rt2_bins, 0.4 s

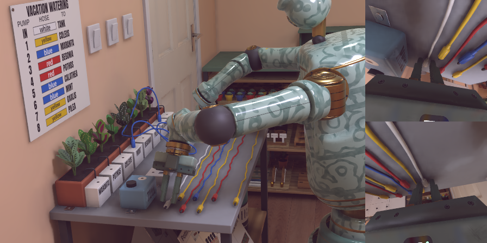R 514 -307 19, -1 -62 -79, 100 -1 -1, 19. L 515 316 19, 11 50 -86, -99 1 -12, 19. Base. Camera 106 1557 632, 26 -92 -29, -96 -26 -6

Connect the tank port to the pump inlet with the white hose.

0 128 129 125 128 128 128 210 128 128 127 128 128 128 210 128 128 128
